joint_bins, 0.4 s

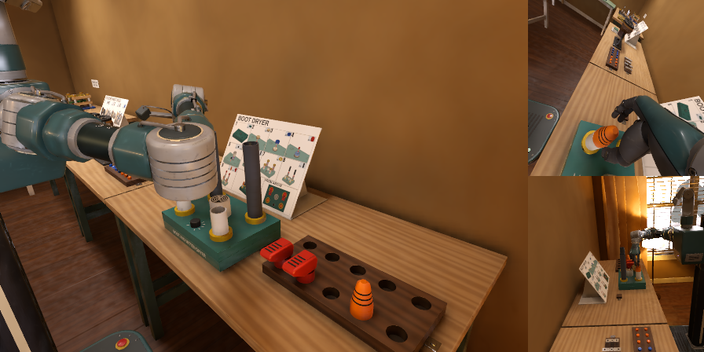R joints 72 69 -68 133 100 -63 -13, 358 -99 202, -7 1 -100, 25 97 -1, 55, tips 15 10 125, 24 80 126, 6 81 126, -10 42 59, -22 41 53. Torso joints 611. Base. Camera 1 -892 498, 60 71 -37, 75 -66 -5

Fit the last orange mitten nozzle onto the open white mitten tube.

140 162 153 129 164 111 122 181 128 129 128 128 129 128 128 130 128 128 128 132 128 127 132 128 128 128 128
